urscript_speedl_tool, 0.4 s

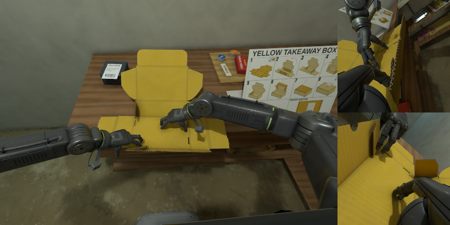R 21 588 354, -4 100 2, -98 -4 18, 81, tips 14 -12 102, 20 89 104, 5 90 105, -8 34 56, -18 33 50. L -152 578 256, 8 100 4, -87 9 -48, 81, tips 13 11 103, 19 -82 106, 6 -90 105, -8 -33 56, -17 -32 51. Base. Head -5 53. Camera 1420, 0 80 60, 100 0 0

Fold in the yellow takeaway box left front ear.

speedl(in_tool([0.000, 0.000, 0.000, 0.00, 0.00, 0.00]), a=5) # right
rq_move(20) # right
set_thumb([0.000, 0.000, 0.000]) # right
set_index([0.000, 0.000, 0.000]) # right
set_middle([0.000, -0.001, -0.003]) # right
set_ring([0.000, 0.000, 0.000]) # right
set_little([0.000, 0.000, 0.000]) # right
speedl(in_tool([0.000, 0.000, 0.000, 0.00, 0.00, 0.00]), a=5) # left
rq_move(0) # left
set_thumb([0.000, 0.000, 0.000]) # left
set_index([0.000, -0.005, -0.001]) # left
set_middle([0.000, 0.000, 0.000]) # left
set_ring([0.000, 0.000, 0.000]) # left
set_little([0.000, 0.000, 0.000]) # left
set_base([0.000, 0.000, 0.000])
set_head([0.00, 0.00])
